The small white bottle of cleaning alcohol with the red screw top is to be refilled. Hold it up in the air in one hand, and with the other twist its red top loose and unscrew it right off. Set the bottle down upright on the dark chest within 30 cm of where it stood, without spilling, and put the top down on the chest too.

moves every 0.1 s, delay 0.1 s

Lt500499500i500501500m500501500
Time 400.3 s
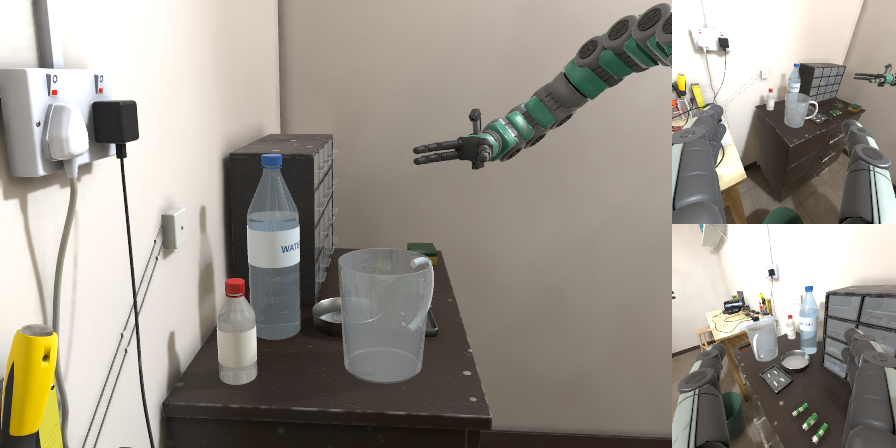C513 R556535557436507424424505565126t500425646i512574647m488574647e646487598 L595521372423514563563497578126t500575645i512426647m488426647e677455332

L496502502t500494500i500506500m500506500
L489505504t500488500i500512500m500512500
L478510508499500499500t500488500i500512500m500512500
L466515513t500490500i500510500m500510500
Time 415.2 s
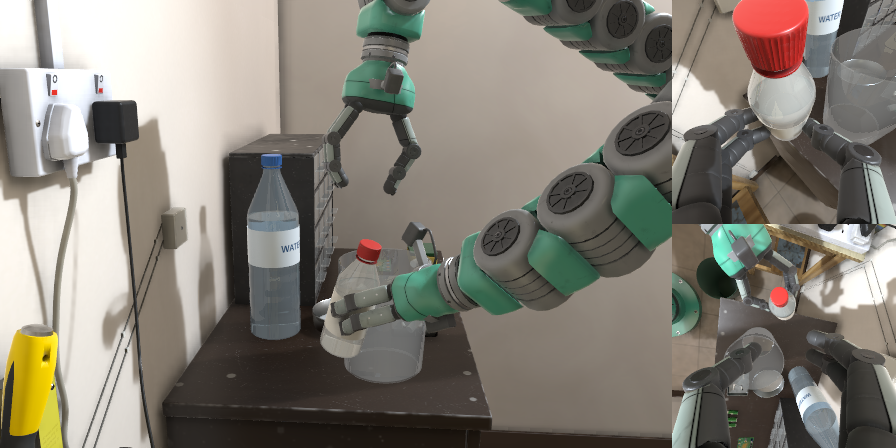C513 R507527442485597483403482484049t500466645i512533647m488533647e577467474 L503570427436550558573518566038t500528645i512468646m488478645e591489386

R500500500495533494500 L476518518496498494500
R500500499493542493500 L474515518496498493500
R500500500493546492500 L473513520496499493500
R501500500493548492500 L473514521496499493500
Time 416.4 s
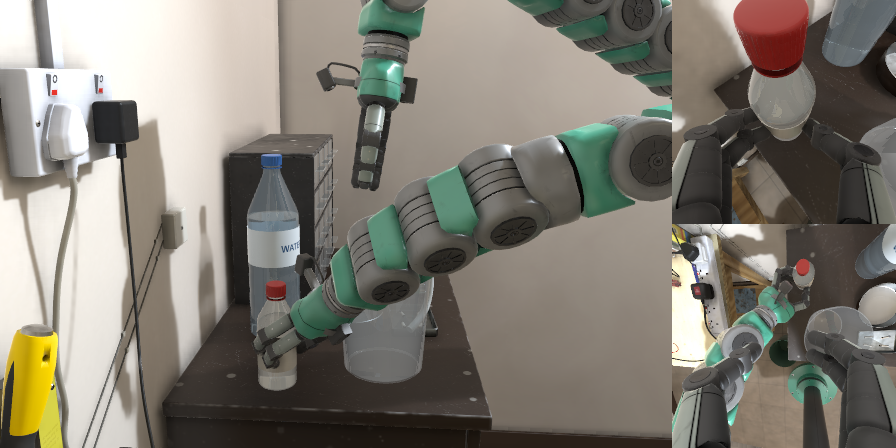C513 R507527442485597484524520595050t500466645i512533647m488533647e578468469 L480589445448570549574509566038t500528645i512469646m488478645e574516402

R499499500494542493500e500502497
R500500500494536494500e500505495 L499500499
R500500500496523496500e500504496
hold
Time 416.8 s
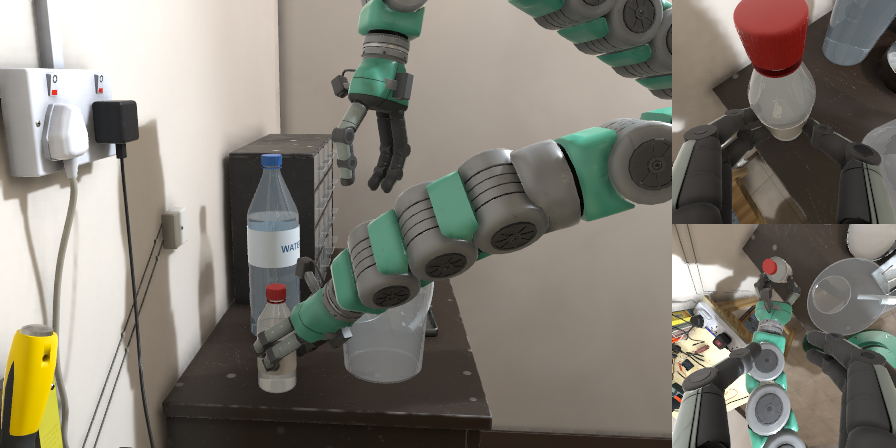C513 R507527442484597483573523564050t500466645i512533647m488533647e579469467 L480590445448570549574510566038t500528645i512469646m488478645e574516402

L500499500
R500501500501500500500 L500499499
Li500529490m500513497
hold
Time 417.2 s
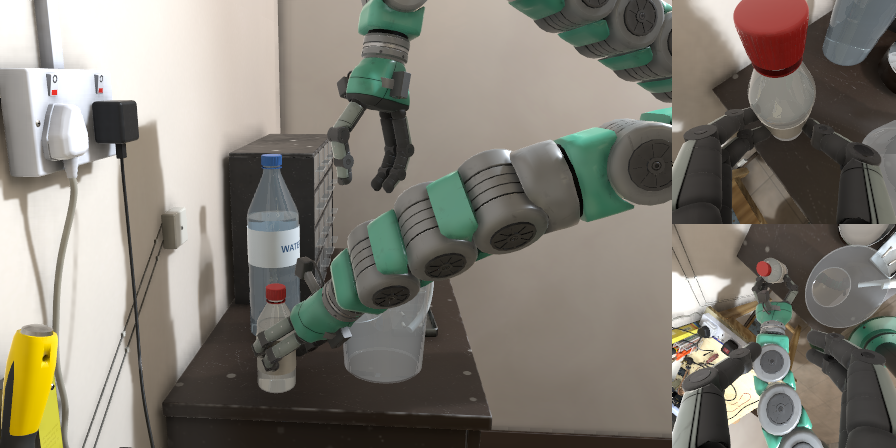C513 R507527442484597484576522562050t500466645i512533647m488533647e578469467 L480590445448570549574510566038t500528645i512469646m488478645e574516402

L500500500t500478493i500525492m500511497
R500500500 Lt500491498i500511498m500504499
L500501500t500501500i500499500m500499500
Lm500498500
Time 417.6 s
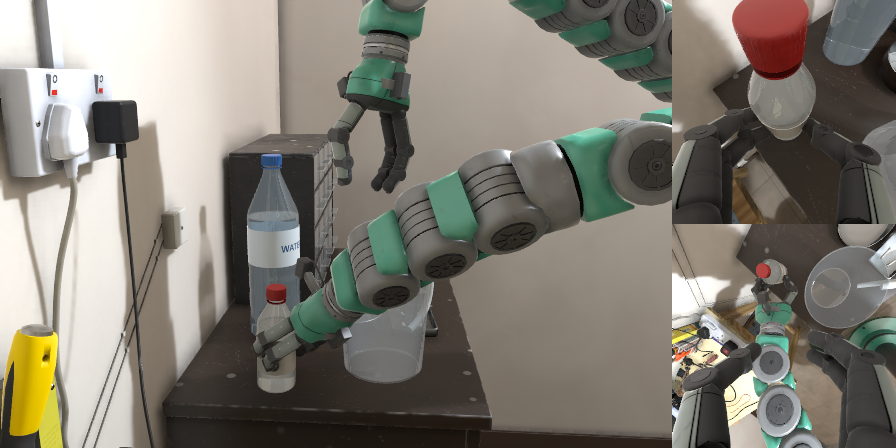C513 R507527442484597484576522562050t500466645i512533647m488533647e578469467 L480590445447570549574510566039t500529645i512468646m488478646e574516402

Lt500501500i500499500m500498500
Lt500502500i500499500m500497500
Lt500504500i500497500m500495500
Lt500511500i500490500m500485500
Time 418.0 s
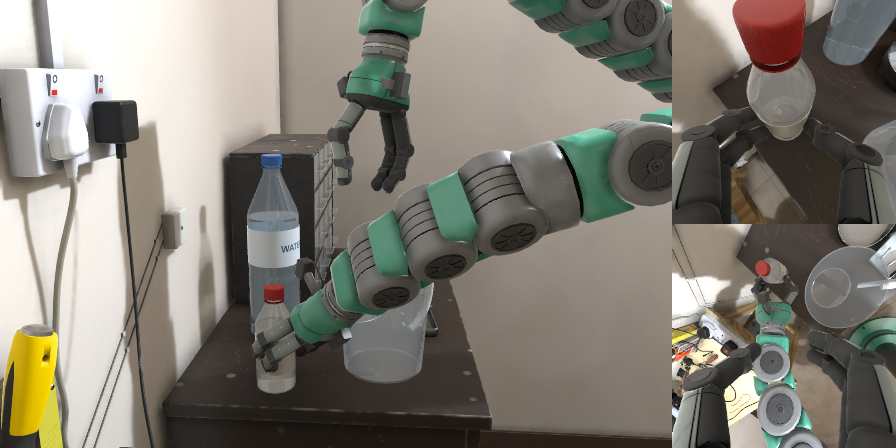C513 R507527442484598484576522562050t500466645i512533647m488533647e578469467 L480590445447570549574510566044t500531645i512465647m488475646e574516402

Lt500511500i500489500m500484500
Li500493500
Li500499500m500493500
Li500502500
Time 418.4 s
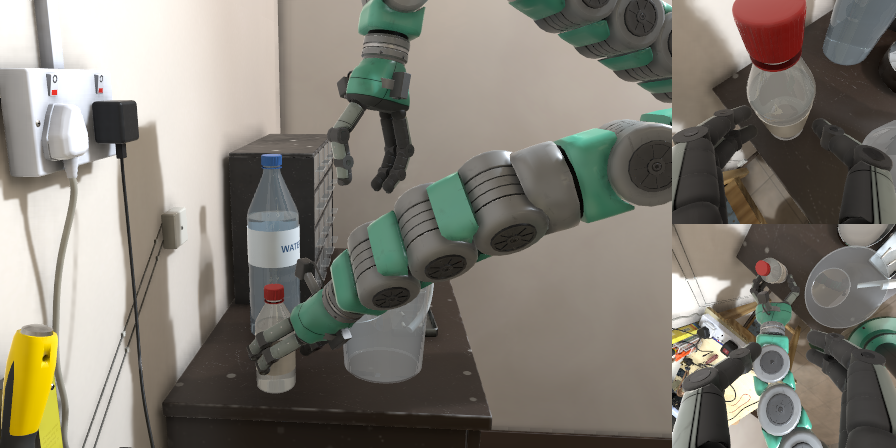C513 R507527442484598484575522562050t500466645i512533647m488533647e578469467 L480590445447570549574510566066t500542645i512456647m488460646e574516402

hold
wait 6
L500500501501500500500
L499501501503500501500
L498502501507500503500
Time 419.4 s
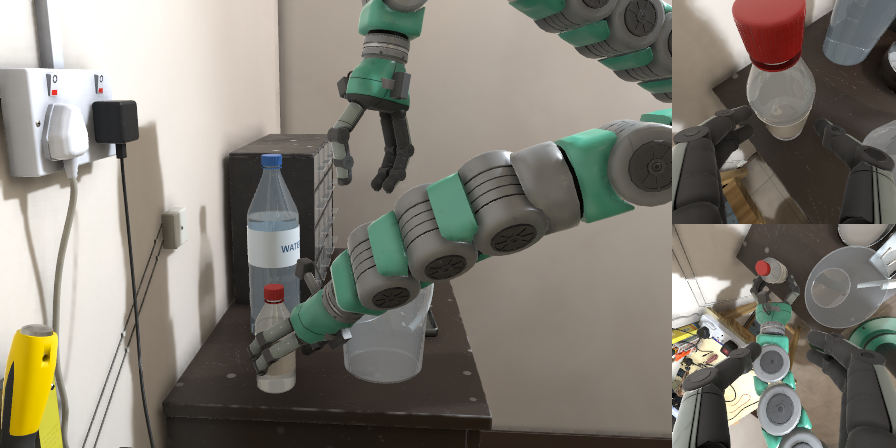C513 R507527442484598484575522562050t500466645i512533647m488533647e578469467 L480590445447569549574509566067t500542645i512458647m488458646e574517401

L498502502510500505500
L498503503512500506500
L498504502513500506500
L498504502512501505500
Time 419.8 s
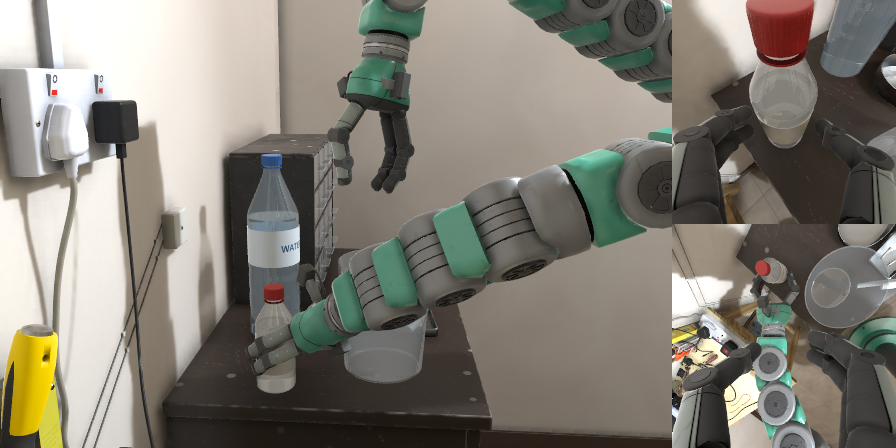C513 R507527442484598484576522562050t500466645i512533647m488533647e578469467 L478591446443557558573505568067t500542645i512458647m488458646e575525393

L498502502509501504500
L499501501507500503500
L500502501505500502500
hold
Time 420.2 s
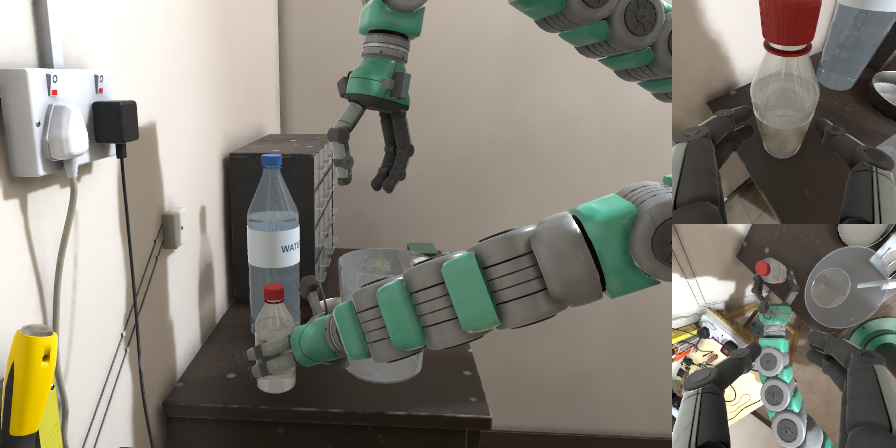C513 R507527442484598484575522562050t500466645i512533647m488533647e578469467 L478592447440547565573500568067t500542645i512458647m488458646e576534388

hold
hold
L499500501t500498501i500502500m500502501
L498500502t500495501i500505500m500505501
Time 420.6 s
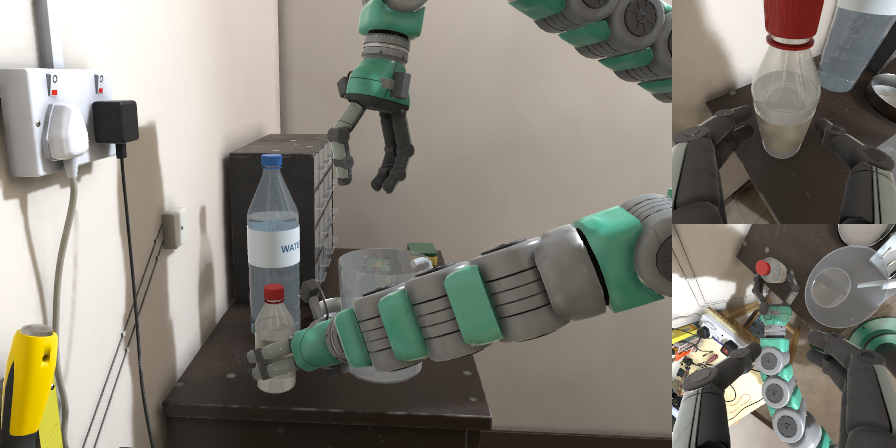C513 R507527442484598484575522562050t500466645i512533647m488533647e578469467 L478592447440546566574500568067t500542645i512458647m488458646e576534388

hold
Lt500495500i500505500m500505500
Lt500495500i500505500m500505500
Lt500495500i500505500m500505500
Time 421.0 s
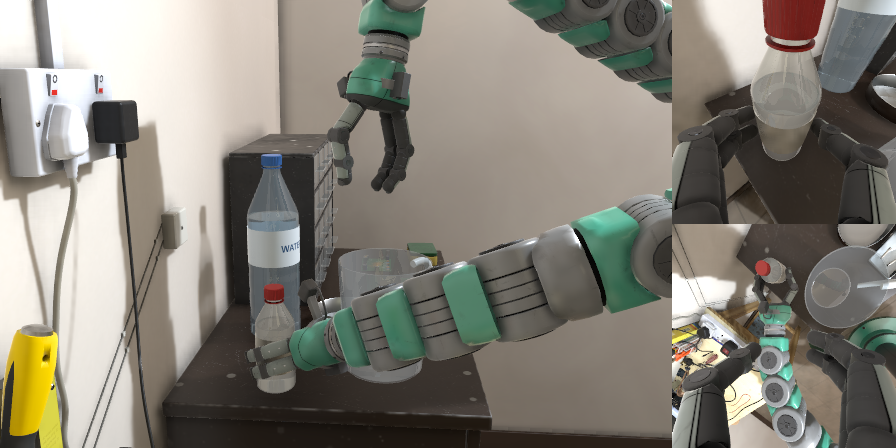C513 R507527442484598484576522562050t500466645i512533647m488533647e578469467 L477592448440546566574500568055t500536646i512463647m488464647e576535388

Lt500495500i500505500m500505500
Lt500500499i500501500m500505500
L500500501t500489498i500507499m500508499
Lt500478494i500516497m500515496
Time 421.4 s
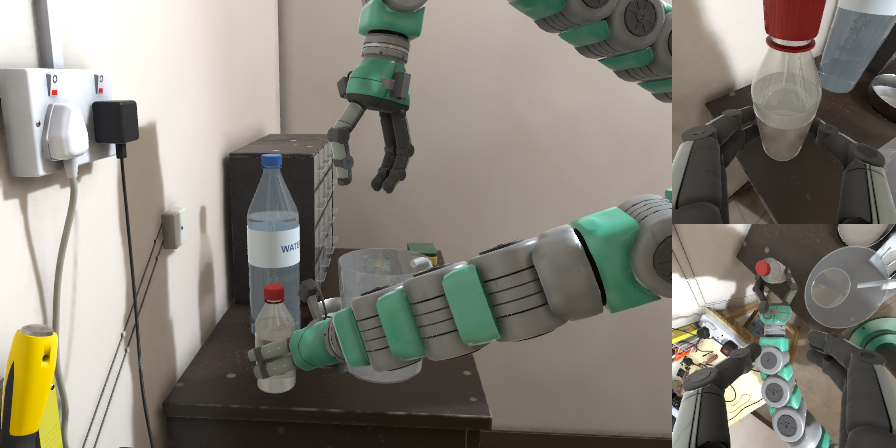C513 R507527442484598484576522562050t500466645i512533647m488533647e578469467 L477592448440546566574500568051t500535646i512466647m488467647e576535389

Lt500469490i500522495m500521494
Lt500471490i500522494m500522494
Lt500471490i500523494m500523494
hold
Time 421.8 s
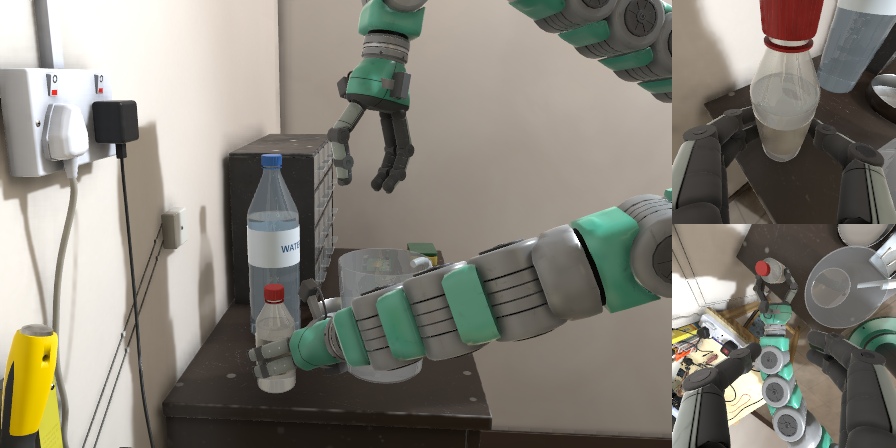C513 R507527442484598484576522562050t500466645i512533647m488533647e578469467 L477592448440546566574500568047t500531645i512467646m488468647e576535389

Lm500524493
hold
hold
L500495499
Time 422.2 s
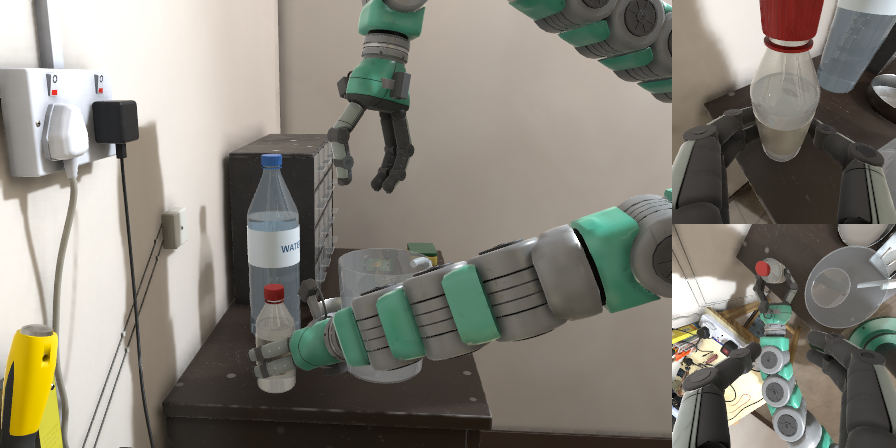C513 R507527442484598484576522562050t500466645i512533647m488533647e578469467 L477592448440546566574500568047t500531645i512467647m488468647e576535389

L501489499
L505480495499500501500
L510474490498500502500
L519476481497499502500e517464489
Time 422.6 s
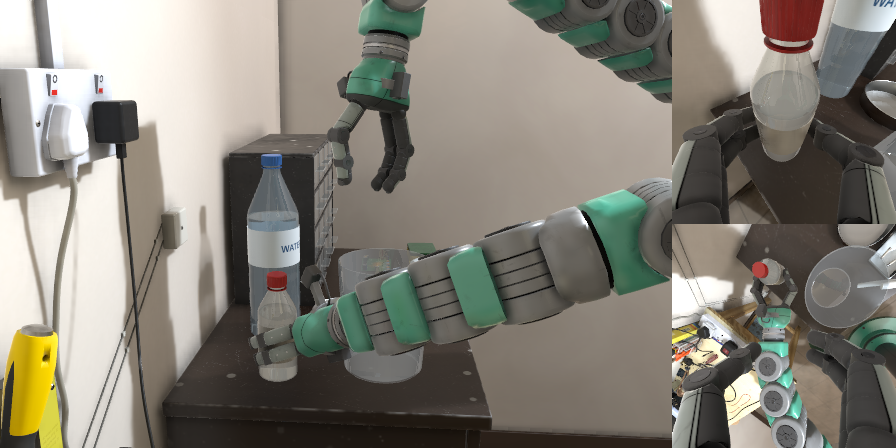C513 R507527442484598484575522562050t500466645i512533647m488533647e578469467 L479584446439546565573502568047t500531645i512467647m488468647e578527387

L527481475496499503500e523459490
R501501497 L530484472495500503500e525461493
R501502493 L530484474495500504500e525464498
R502504486 L529482476495500505500e528468502
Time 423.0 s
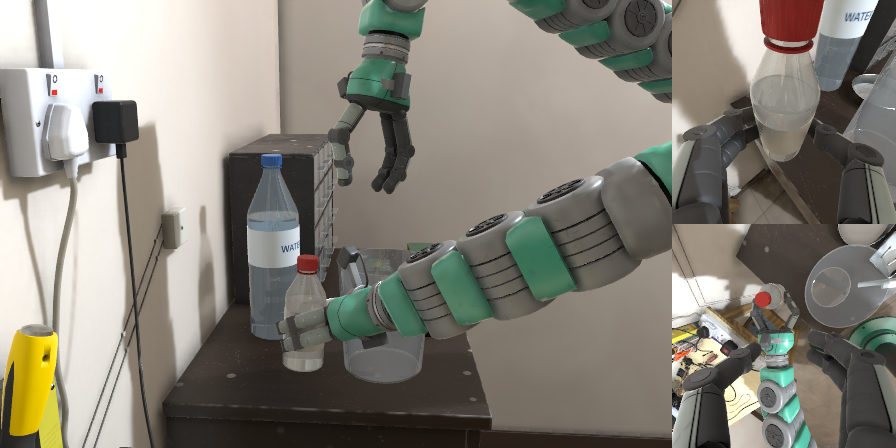C513 R507527441485598484576522562050t500466645i512533647m488533647e578470466 L492577435436546561572510568047t500531645i512467647m488468647e589511384

R503506481 L528479477495500505500
R503506480 L526481481496501504500e528479507
R502505484 L521484486496501504500e520480513
R501504489 L514488490497501503500e511484514
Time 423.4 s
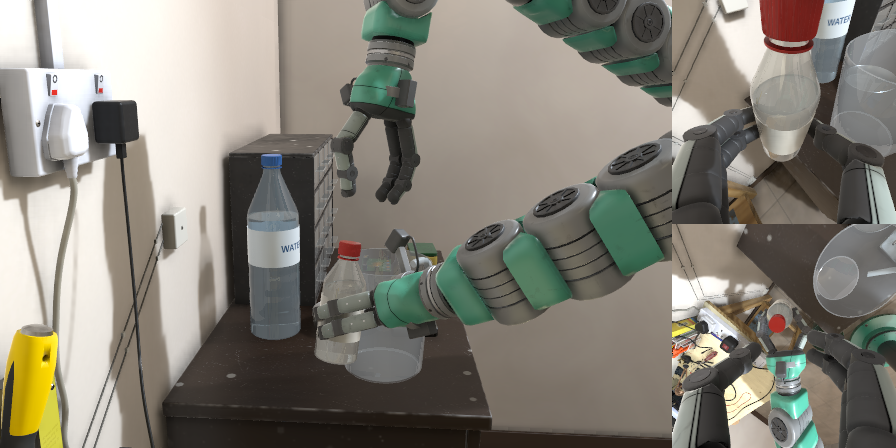C513 R508530433485598484576522562050t500466645i512533647m488533647e579472461 L502569426432546557571520568047t500531645i512467647m488468647e602501387

R501502492 L508491496499501502500e505489511
L504495498e502494506
R500500499 L501498500
hold
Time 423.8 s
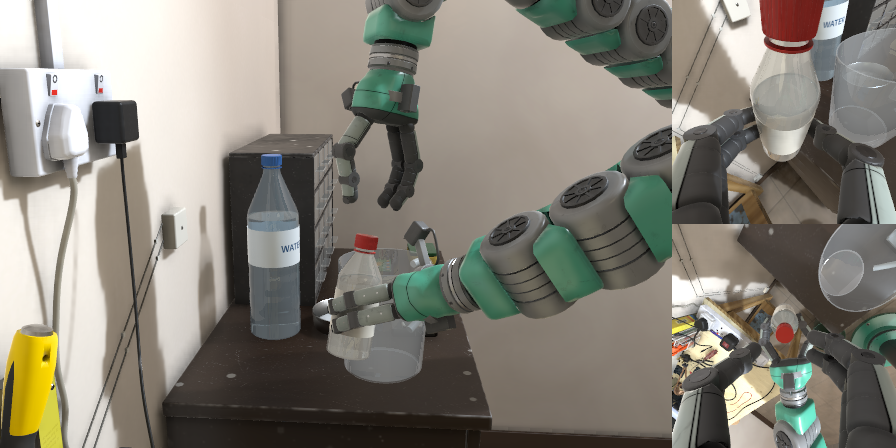C513 R509530431484598484576522562050t500466645i512533647m488533647e579472460 L505567424432545557571522567047t500531645i512467647m488468647e603498390

R500500500 L500499501
Rt500502500i500498500m500498500
R499504499t500505500i500495500m500495500 L500499500
R499509498t500501500i500499500m500499500
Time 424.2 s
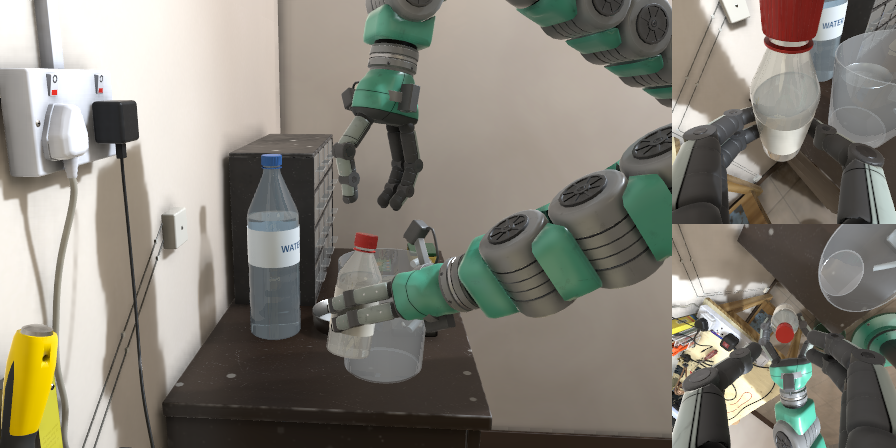C513 R508531431484598484576522562047t500468645i512532647m488531647e579472460 L505567424432545558571522567047t500531645i512467647m488468647e603498390

R498516496t500510498i500493499m500492499
R496521495t500501500i500499500m500499500
R496521495t500510498i500492499m500492499
R497517497t500498501i500500501m500501500
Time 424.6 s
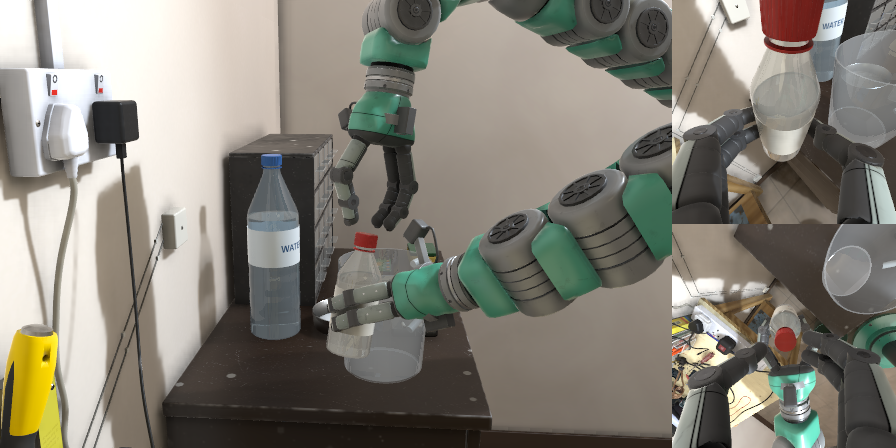C513 R507539429485598484576522562037t500473645i512528646m488527646e578476459 L505567424432545558571522567047t500531645i512467647m488468647e603498390

R498512498
R499507499
R500503499i500501500
hold
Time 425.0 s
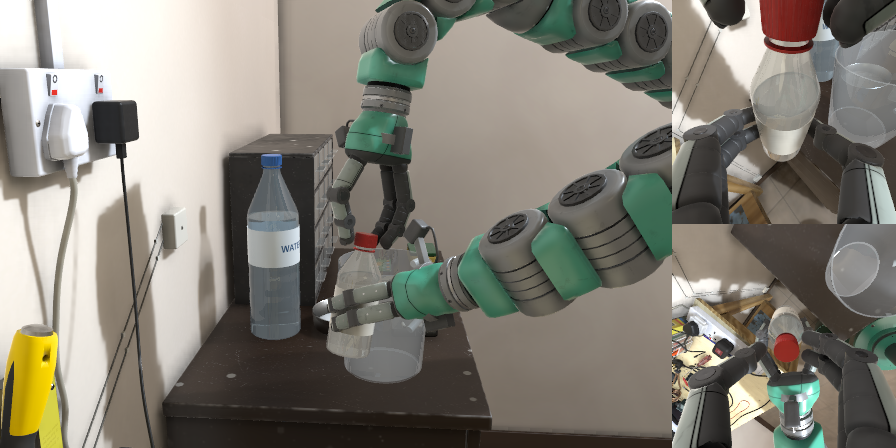C513 R506543429484598484575522562039t500472645i512528647m488528646e578477458 L505567424432545558571522567047t500531645i512467647m488468647e603498390

hold
Rt500502500i500498500m500499500
Rt500505500i500494500m500496500
hold
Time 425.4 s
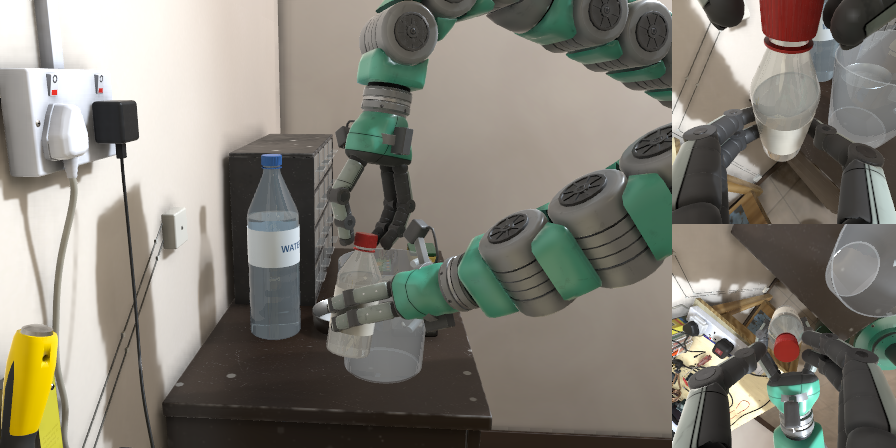C513 R507542429484598484575522562036t500473645i512526647m488527646e578477458 L505567424432545558571522567047t500531645i512467647m488468647e603498390

Rt500505500i500494500m500496500
Rt500505500i500494500m500496500
Rt500505500i500494500m500496500
Rt500505500i500494500m500496500
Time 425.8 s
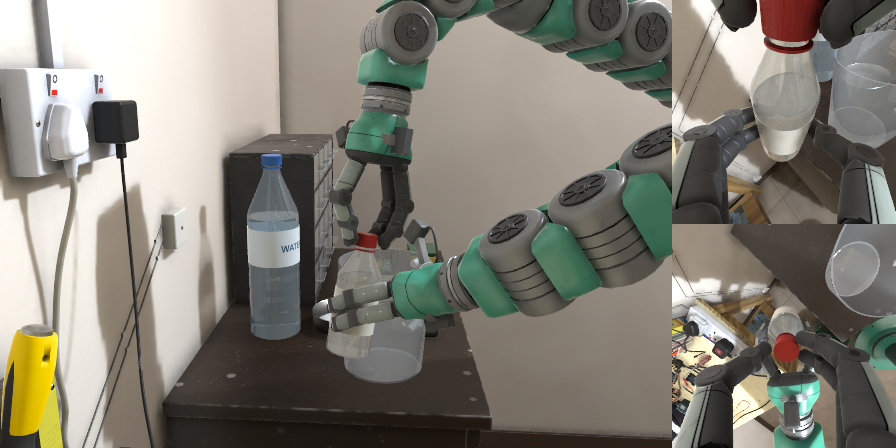C513 R507542429484598484576522562024t500479645i512519647m488522646e578477458 L505567424432545558571522567047t500531645i512467647m488468647e603498390

Rt500505500i500499499m500496500
Rt500500499i500500499m500496500
Rt500501499i500498499m500501500
Rt500510496i500490497m500494498
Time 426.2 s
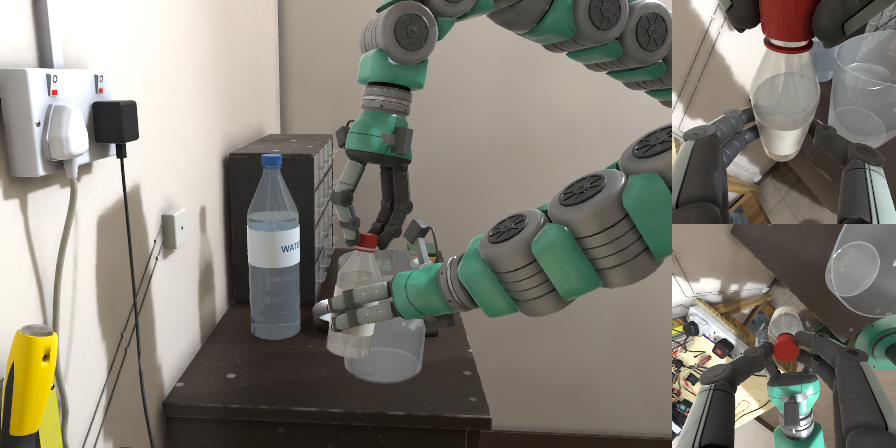C513 R507542429484598484576522562022t500480645i512519647m488520647e578477458 L504567424432545558571522567047t500531645i512467647m488468647e603498390

Rt500519492i500483494m500487495
Rt500521492i500482494m500485495
R500500500501495500500t500520492
R501500500502488502500t500520491i500482493m500486495
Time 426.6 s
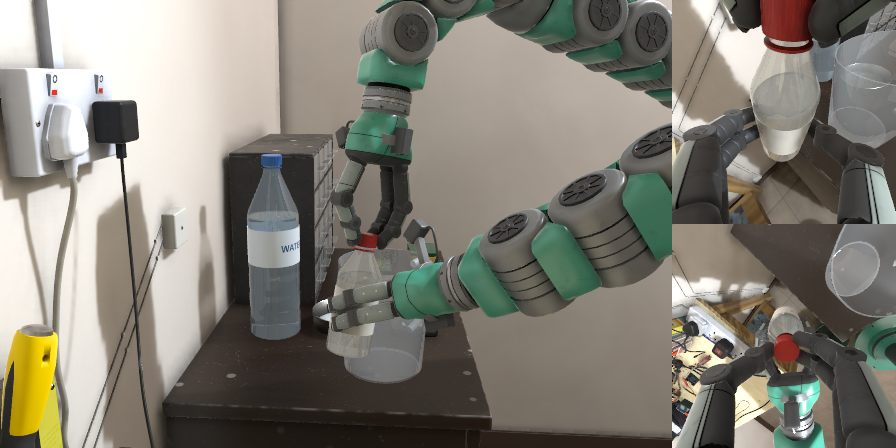C513 R507543429485598485574522564018t500483645i512518647m488518646e577477458 L505567424432545558571522567047t500531645i512467646m488468647e603498390

R501500500503482503500i500481493
R501499500503476504500t500522489i500479491m500484493
R500500500504470505500t500525487i500477490m500481492
R501499499505464506500t500526486i500477490
